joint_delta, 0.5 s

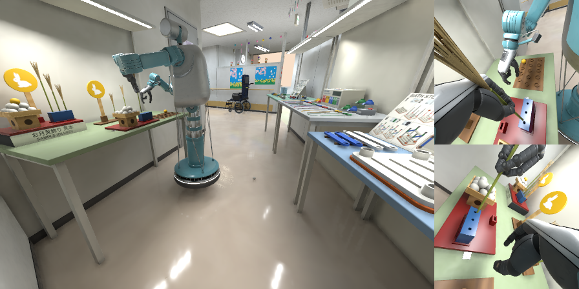R joints 44 21 -60 122 26 -85 33, 396 1 890, 0 0 -100, 77 64 0, 23, tips 15 20 124, 15 74 125, 7 43 74. L joints 71 58 -63 119 97 -72 -4, 382 166 989, -28 0 -96, -41 90 12, 0, tips 16 -42 124, 21 -50 125, 4 -47 124. Torso joints 307. Base. Camera -214 1410 1036, 0 -93 -37, -100 0 -1

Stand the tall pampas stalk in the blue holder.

R500500500500500500500501t500500500m500500500 L513483487498482473524501t500496499i500503499m500499500 B500500500
